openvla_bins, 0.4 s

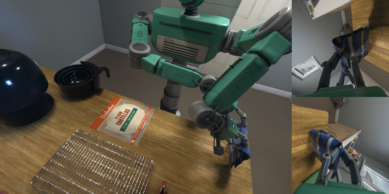R 400 114 611, 65 76 1, 53 -44 -72, 5. L 360 172 546, 81 52 27, -53 44 73, 4. Base. Camera 634, 6 -72 -69

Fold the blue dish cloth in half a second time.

109 129 140 130 131 128 0 110 130 140 127 129 130 0 128 128 128
